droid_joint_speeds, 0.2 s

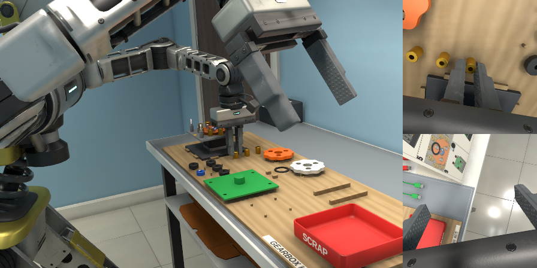R joints 126 70 -96 88 -110 102 -123, 470 -514 289, 37 -41 -83, -74 -67 0, 110. L joints 97 32 -103 91 96 -81 -16, 480 138 32, 0 0 -100, -96 -28 0, 13. Torso joints 302. Base. Camera 328 -906 378, 6 96 -27, 99 -8 -8

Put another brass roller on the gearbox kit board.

[0.00, -0.01, 0.00, 0.00, 0.00, 0.00, 0.00, 0.00, -0.01, -0.01, 0.00, -0.03, 0.00, 0.00, -0.02, 1.00, 0.000, 0.000, 0.000, 0.00]
